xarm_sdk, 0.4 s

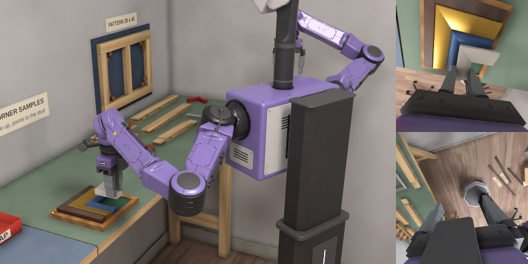R 369 -356 282, 0 0 -100, -90 -43 0, 94. L 220 511 72, 1 0 -100, 52 -85 1, 29. Base. Camera -996 1087 761, 75 -55 -36, -59 -81 0
right.set_servo_cartesian([369.4, -356.0, 281.8, 179.9, 0.1, -64.7])
right.set_gripper_position(850)
left.set_servo_cartesian([219.5, 511.2, 72.1, 179.6, -0.3, 31.3])
left.set_gripper_position(261)
base.move(0.0, 0.0, 0.0)

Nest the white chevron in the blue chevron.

right.set_servo_cartesian([369.8, -355.7, 281.7, 179.9, 0.1, -64.7])
left.set_servo_cartesian([215.3, 508.6, 57.9, 179.8, 0.1, 28.5])
left.set_gripper_position(161)
